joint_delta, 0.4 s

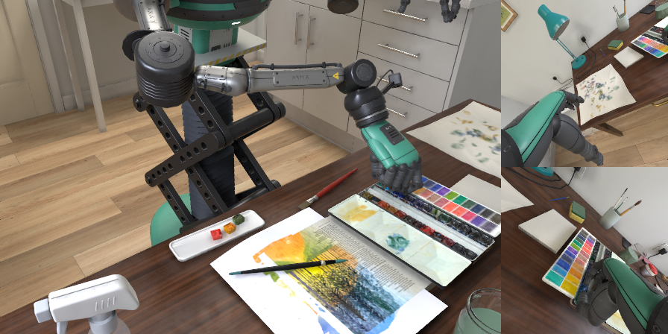R joints 68 32 -77 91 30 -72 71, 591 -88 782, 0 0 -100, 99 -12 0, 5, tips 18 32 107, 18 60 108, 6 43 67, -10 41 60, -21 40 54. L joints 11 54 24 137 59 -101 26, 407 330 999, 0 0 -100, -100 0 0, 96, tips 15 12 123, 21 -106 124, 4 -106 125, -13 -107 122, -28 -104 102. Torso joints 220. Base. Camera 863 -753 1270, -58 60 -55, 72 69 0

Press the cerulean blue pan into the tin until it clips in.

R500500500500500500500505t500497500i499504500m500500504r500499503l500500502 B500500500
